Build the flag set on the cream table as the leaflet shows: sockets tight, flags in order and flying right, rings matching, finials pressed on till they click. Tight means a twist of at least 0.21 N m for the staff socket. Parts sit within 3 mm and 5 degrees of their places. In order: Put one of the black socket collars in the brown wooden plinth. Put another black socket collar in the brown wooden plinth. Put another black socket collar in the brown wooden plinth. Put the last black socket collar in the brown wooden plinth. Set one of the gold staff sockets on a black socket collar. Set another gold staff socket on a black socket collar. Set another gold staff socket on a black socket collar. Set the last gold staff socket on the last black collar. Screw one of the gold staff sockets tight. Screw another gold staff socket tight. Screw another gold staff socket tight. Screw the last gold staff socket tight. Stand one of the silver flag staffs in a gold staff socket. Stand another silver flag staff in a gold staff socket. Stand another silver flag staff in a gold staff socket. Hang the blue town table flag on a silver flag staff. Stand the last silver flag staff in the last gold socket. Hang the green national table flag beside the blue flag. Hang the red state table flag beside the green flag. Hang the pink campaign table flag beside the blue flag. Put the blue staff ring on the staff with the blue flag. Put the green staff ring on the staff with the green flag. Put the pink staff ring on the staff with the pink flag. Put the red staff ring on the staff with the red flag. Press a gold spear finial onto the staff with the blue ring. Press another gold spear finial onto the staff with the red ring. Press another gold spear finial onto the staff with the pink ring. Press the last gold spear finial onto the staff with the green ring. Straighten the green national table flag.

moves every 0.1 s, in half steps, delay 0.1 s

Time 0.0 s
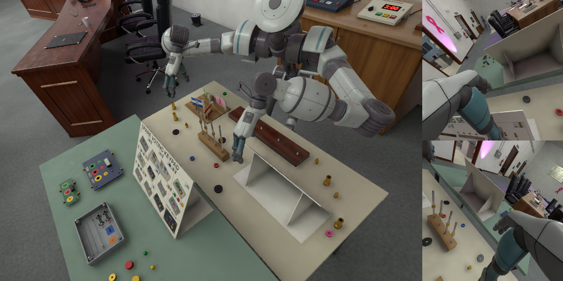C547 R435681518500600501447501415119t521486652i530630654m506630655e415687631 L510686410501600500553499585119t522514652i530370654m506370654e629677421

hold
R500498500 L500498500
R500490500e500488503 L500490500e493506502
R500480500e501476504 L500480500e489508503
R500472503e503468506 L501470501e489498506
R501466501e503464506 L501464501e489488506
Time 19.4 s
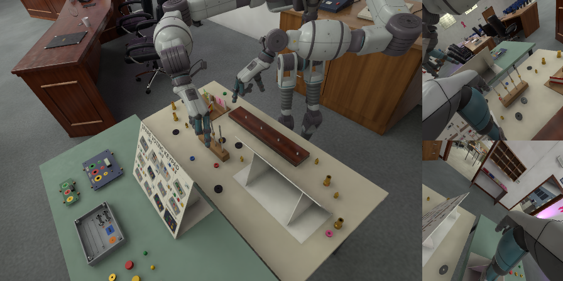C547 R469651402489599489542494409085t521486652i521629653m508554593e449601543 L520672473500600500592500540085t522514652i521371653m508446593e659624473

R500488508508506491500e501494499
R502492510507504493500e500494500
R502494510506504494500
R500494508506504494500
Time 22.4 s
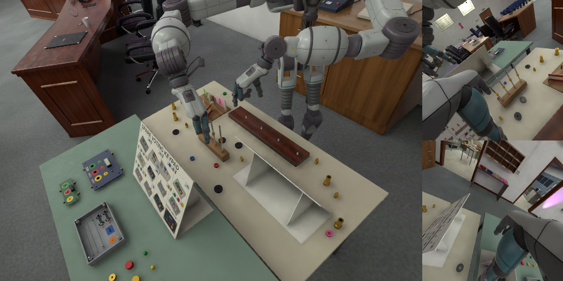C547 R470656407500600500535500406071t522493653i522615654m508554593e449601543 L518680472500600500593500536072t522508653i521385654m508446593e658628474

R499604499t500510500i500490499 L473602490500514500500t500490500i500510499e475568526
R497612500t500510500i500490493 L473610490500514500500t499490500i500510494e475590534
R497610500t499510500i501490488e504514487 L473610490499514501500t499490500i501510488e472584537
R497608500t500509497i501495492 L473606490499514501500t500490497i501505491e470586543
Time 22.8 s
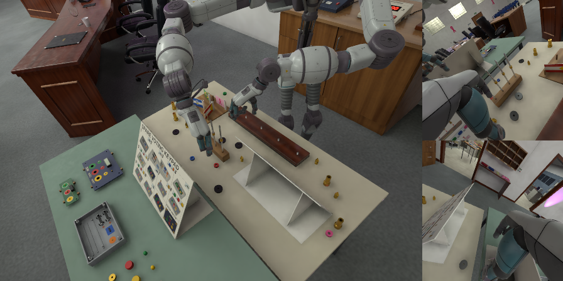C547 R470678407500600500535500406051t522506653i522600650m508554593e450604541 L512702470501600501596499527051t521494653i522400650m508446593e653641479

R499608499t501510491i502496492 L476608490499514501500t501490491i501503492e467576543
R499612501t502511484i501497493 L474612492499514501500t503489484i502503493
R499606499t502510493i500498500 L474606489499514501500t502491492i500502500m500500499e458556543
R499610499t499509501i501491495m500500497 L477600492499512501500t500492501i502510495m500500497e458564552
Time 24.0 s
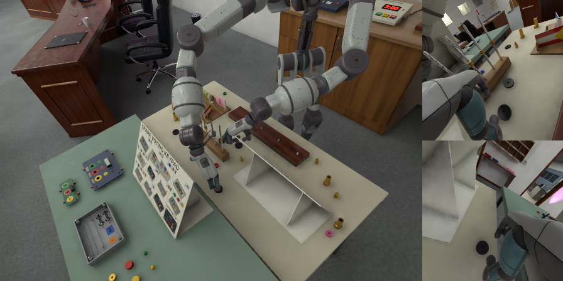C547 R469742407500600500535500406030t524523635i524593637m508554593e461627525 L503743467500600500600500510031t523477635i524407636m508446593e636666497

hold
hold
hold
R507514498 L503514506
R515530496 L503530511
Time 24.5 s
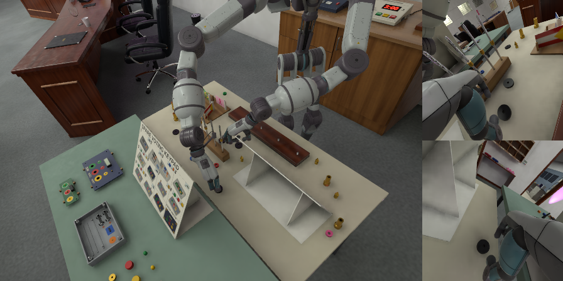C547 R469743406500600500535500406031t523523635i524593637m508554593e461628524 L503743467500600500600500510030t523477635i524407636m508446593e636666497

R523548494 L505550518500502497500
R521552490 L504554515
R514544491 L502544510
R506530497 L503530503e497520517
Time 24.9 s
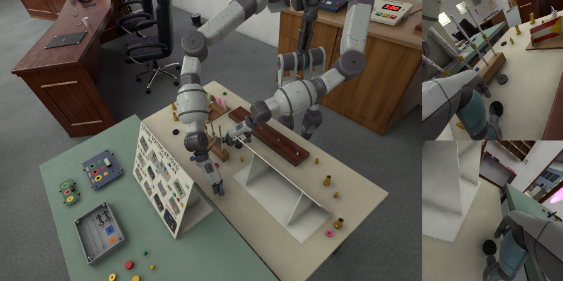C547 R473752405500600500535500406031t524523635i524593637m508554593e465634521 L504752470501600500600499509030t523477635i524407636m508446593e635670500

R500512500 L500512500
hold
L501506501500500500500
Ri500500501 Li500500501
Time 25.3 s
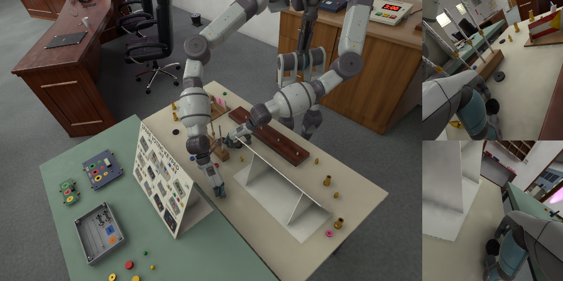C547 R473755405500600500535500406031t524523635i524593636m508554593e467637520 L504755471500600500600500509030t523477635i524407636m508446593e634672502

Rt500502499i500498500 Lt501499498i500502499
R501504501507498501500t501505499i501495500 L501504499501500493500t501495498i501505499
R501502499513498504500 L500502497501500487500
R500502497510500504500i501495500 Li500504501
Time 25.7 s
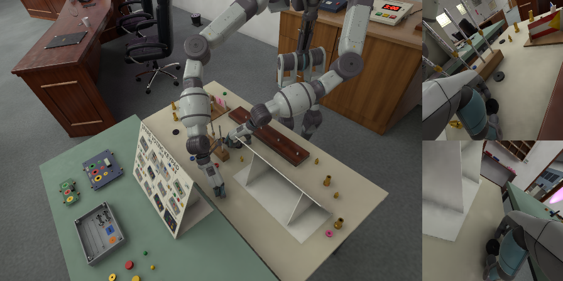C547 R474755405500600501535501406027t524525634i525591635m508554593e467637520 L504756471501600500600499509028t524475633i525409635m508446593e634672502

Ri500495500 Lt500497501i500504501
Rt500504499i500495500 Lt500497501i500504501
Ri501496501 L500502500t500497500i500504500
Rt500500499i500500501 Lt500500499i500501499m500500499
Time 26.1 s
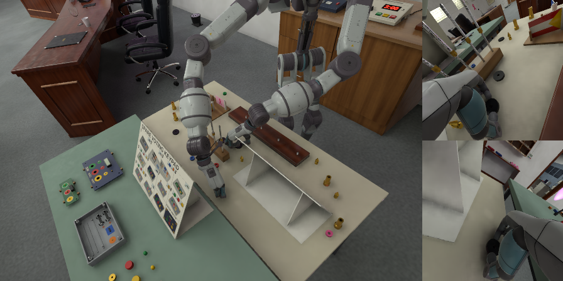C547 R474755405498600505535505406021t524529633i525585635m508554593e468636518 L504755471505600501599495509021t524471634i525414635m508446593e632671502

Rt500501499i500498499m500500497 Lt500498499i500502499m500500496
Rm500499496
Rt500503500i500496499m500500496 Lt501497499i501503500m500500496
Rm500500496 Lm500500496
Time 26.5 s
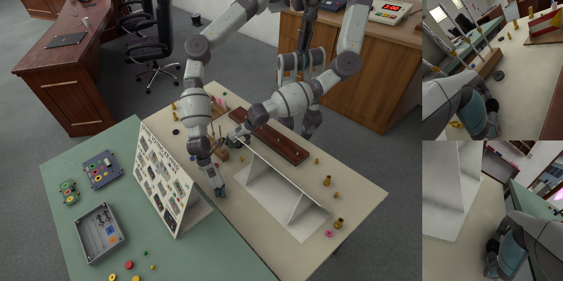C547 R474755405498600505535505406020t524529633i525585635m508554590e468636518 L504756471505600501599494509020t524471633i525414635m508446590e632671502

Rm500500496 Lm500500496
Rm500500496 Lm500500496
Rm500500496
Lm500500497
